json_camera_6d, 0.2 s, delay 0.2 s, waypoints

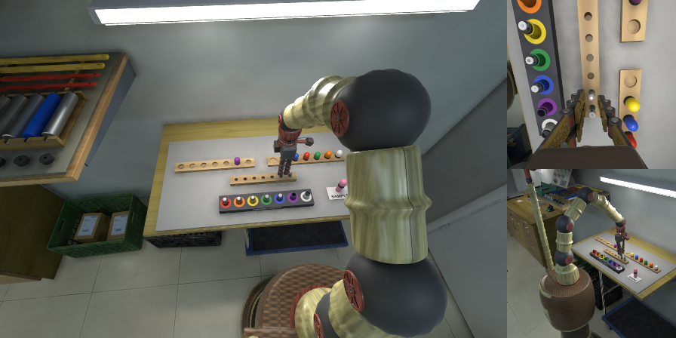R 123 -4 919, 1 56 83, -9 -83 55, 23. Camera 861, 0 -55 -83
{"arm": {"position": [0.123, -0.004, 0.919], "rotation": [-0.996, 0.074, -0.044, -0.086, -0.828, 0.555], "gripper": 0.023}}

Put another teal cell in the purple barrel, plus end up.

{"arm": {"position": [0.123, 0.000, 0.925], "rotation": [-0.996, 0.071, -0.048, -0.086, -0.832, 0.547], "gripper": 0.023}}
